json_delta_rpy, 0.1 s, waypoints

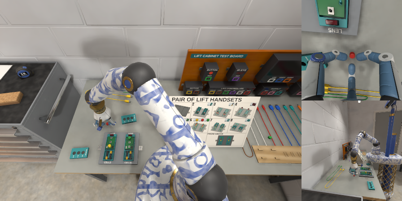R 396 410 25, 0 1 -100, 43 90 1, 25, tips 0 -20 133, 18 10 133, -17 10 133. Base. Camera 12 151 794, 58 0 -82, 0 -100 0

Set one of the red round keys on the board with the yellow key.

{"arm": {"position": {"x": 1.3, "y": 1.5, "z": -8.9}, "rotation": {"roll": 0.8, "pitch": 0.1, "yaw": -0.1}, "thumb": {"thumb_x": 0.0, "thumb_y": 0.1, "thumb_z": 0.0}, "index": {"index_x": -0.3, "index_y": -0.2, "index_z": -0.7}, "middle": {"middle_x": -0.1, "middle_y": 0.1, "middle_z": -0.1}}, "base": {"forward": 0.3, "left": 0.3, "turn_left": 0.0}}
